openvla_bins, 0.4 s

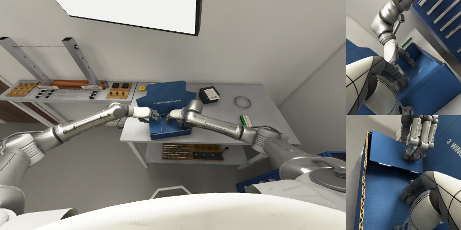R 10 63 818, -1 60 80, -90 -35 26, 54, tips 13 16 134, 25 86 135, 6 86 135, -11 86 132. L -134 37 771, 27 40 88, -95 26 17, 39, tips 14 -24 134, 25 -80 135, 7 -79 135, -11 -77 132. Base. Head -6 53. Camera 1489, 0 -60 -80

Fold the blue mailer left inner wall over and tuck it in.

128 128 128 128 128 128 157 128 128 128 128 128 128 128 128 128 128 128 128 127 133 137 126 90 147 75 128 127 128 127 129 128 128 129 128 128 129 128 128 128 128 128 128
